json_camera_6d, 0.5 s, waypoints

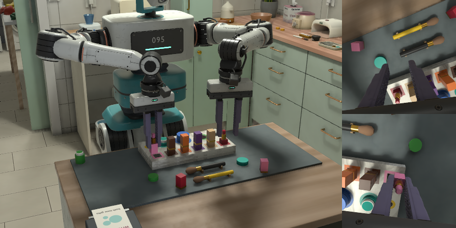R -55 91 1383, 1 93 37, -93 15 -34, 21. L 175 55 1357, 0 93 38, -99 6 -13, 40. Base. Camera 698, -1 -93 -38
{"right": {"position": [-0.055, 0.091, 1.383], "rotation": [0.371, 0.339, -0.864, -0.929, 0.146, -0.341], "gripper": 0.021}, "left": {"position": [0.175, 0.055, 1.357], "rotation": [0.143, 0.374, -0.916, -0.990, 0.058, -0.131], "gripper": 0.040}, "base": [0.000, 0.000, 0.000]}

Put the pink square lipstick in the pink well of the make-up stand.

{"right": {"position": [-0.044, 0.098, 1.403], "rotation": [0.371, 0.343, -0.863, -0.928, 0.151, -0.340], "gripper": 0.011}, "left": {"position": [0.276, 0.089, 1.344], "rotation": [0.010, 0.373, -0.928, -1.000, 0.012, -0.006], "gripper": 0.040}, "base": [0.000, 0.000, 0.000]}
